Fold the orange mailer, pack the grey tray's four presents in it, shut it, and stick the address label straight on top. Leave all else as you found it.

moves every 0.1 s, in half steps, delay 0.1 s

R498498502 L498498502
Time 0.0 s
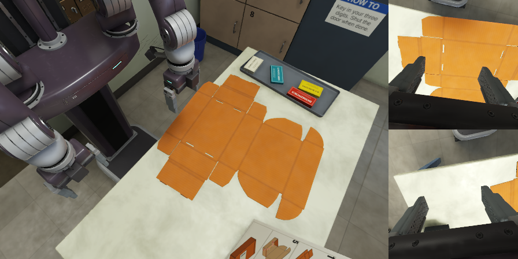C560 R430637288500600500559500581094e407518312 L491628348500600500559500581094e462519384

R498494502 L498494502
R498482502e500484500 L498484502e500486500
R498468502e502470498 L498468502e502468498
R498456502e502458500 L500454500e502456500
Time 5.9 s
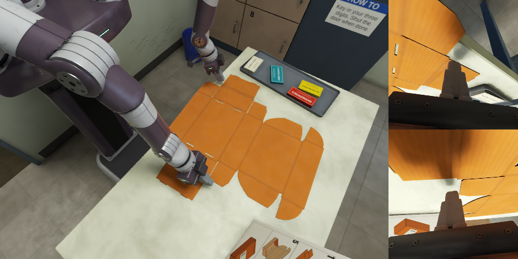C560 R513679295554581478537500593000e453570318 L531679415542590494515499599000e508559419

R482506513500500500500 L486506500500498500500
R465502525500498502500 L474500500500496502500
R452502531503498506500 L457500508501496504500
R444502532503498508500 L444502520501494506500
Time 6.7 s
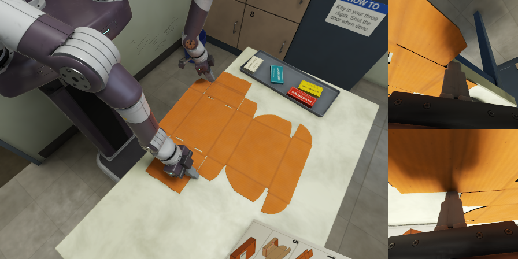C560 R498681304550584480536501593000e453564321 L518681421540592498508499600000e506561425

R443502538505496509500 L475498524500492500500
R446502535505494509500 L492498519500494502500
R454502530 L498498512498496502500
R465502523503496506500 L495498507
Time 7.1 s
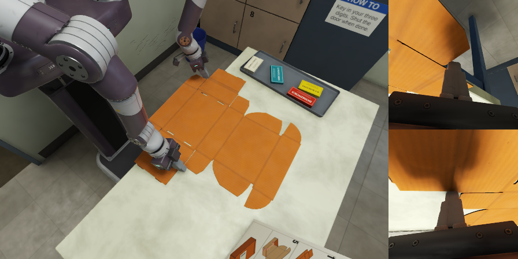C560 R487681311547587483533501594000e452562324 L515681427540592500503499600000e505561430

R478502513503498506500 L492498503500498500500
R487500508 L494498499
hold
hold
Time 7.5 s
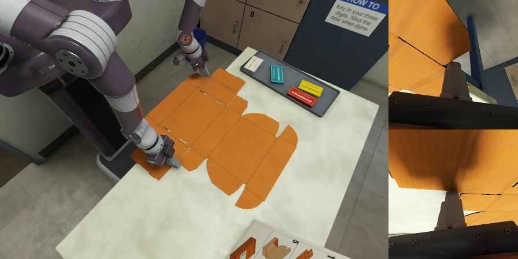C560 R483681313545588484532501595000e452561324 L514681428540592501502499600000e505561431

R497502504 L490500497
R495502505 L484500500498498500500
R491502505 L480500501
R489502508 L480498501498498500500
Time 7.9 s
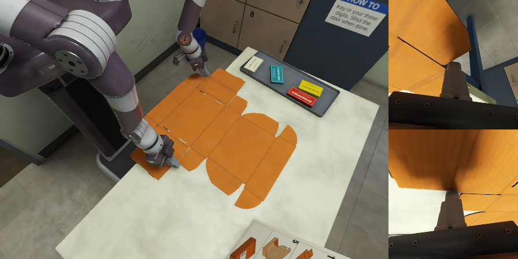C560 R483681313545588484532501595000e452561325 L513681428540592501501499600000e504562432

R491502505502498502500
L490498499
R496500499 L492496501498500502500
R497496494 L493492505
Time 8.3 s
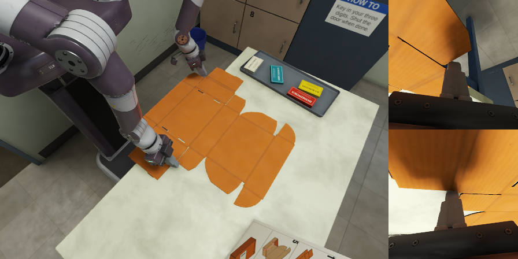C560 R483681314545588484532501595000e452561324 L511681429540592501500499600000e504562433

R497482494 L497478504
R500468498 L498466502
R498474500 L496474499
R498488500
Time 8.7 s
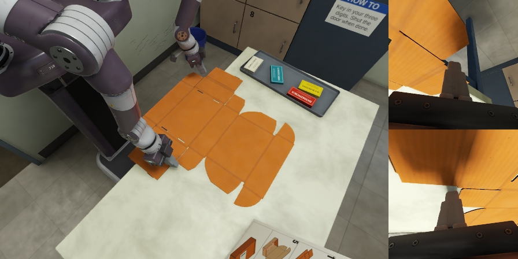C560 R483677313544588485531500595000e452557324 L511677430539592501500499600000e503557434

hold
L500498500
hold
hold
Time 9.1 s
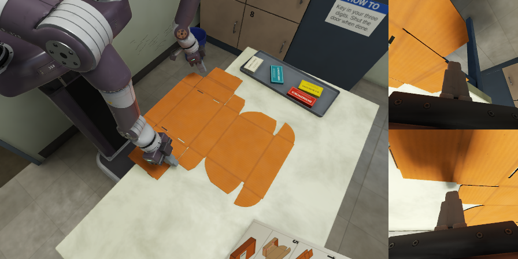C560 R483677313544588485531500595000e452556324 L511676430539592500500500600000e503556434

R498498498
R498500498
R498500498 L498498498
hold
hold
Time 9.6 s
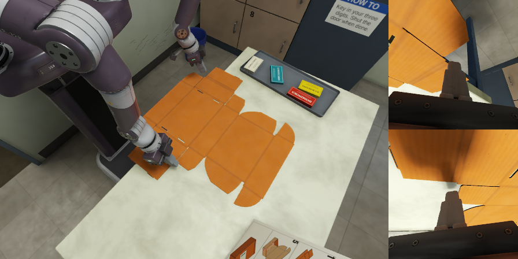C560 R483677313544588485531500595000e452557323 L511676429539592500500500600000e503556434

hold
B499503500
B495512499
B489525498
L499500506 B484538498
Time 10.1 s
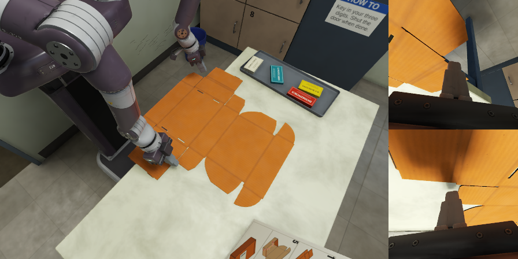C560 R483677315544588485532500595000e453556329 L511676432539592501500499600000e505557439

B481548498
R501496508 B478554497
B476557496
B476557496
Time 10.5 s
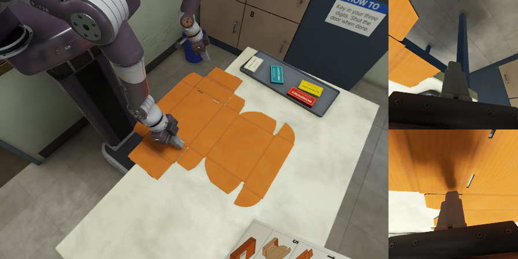C560 R488677338544588485532500595000e458556351 L517676454539592500501500600000e511556461

B479553497
B482545498
B486535498
B491522498
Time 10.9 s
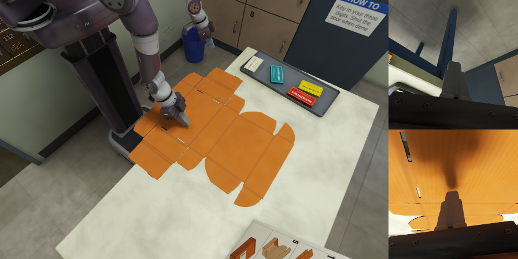C560 R493677359544588484533501594000e463557371 L524676475539592499502500600000e517556480

B496509499
hold
hold
hold
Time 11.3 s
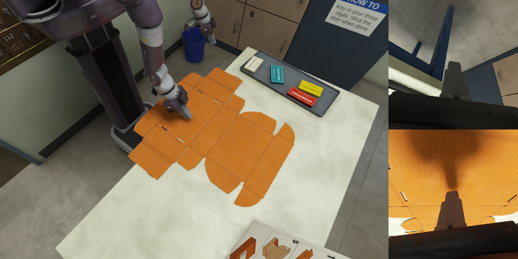C560 R494677362544588484534500594000e463557373 L524676478539592500502499600000e517556482

hold
hold
hold
hold
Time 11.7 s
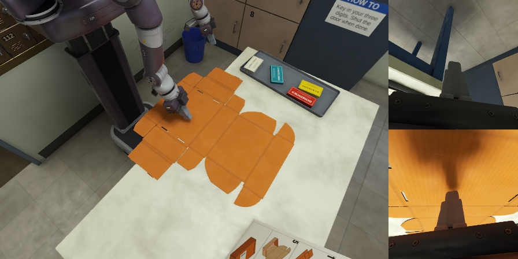C560 R494677363544588484533501594000e464556374 L525676479539592499502500600000e517557483

hold
R500488486503512506540 L469496464495508505500
R505474475506524513540 L440496431489518508500
R506468471508530517540 L428496417487522508500
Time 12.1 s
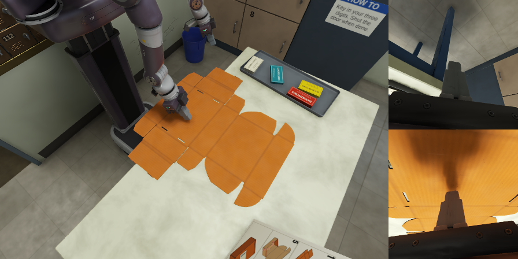C560 R494675361541590483539500592028e464553373 L521676474537593496506502600000e518557479

R504472473508530515540 L428496415487522510500
R502482484505520509540 L428494415487522510500
R499492494503508504514 L426494415487522510500
L428494415485522510500
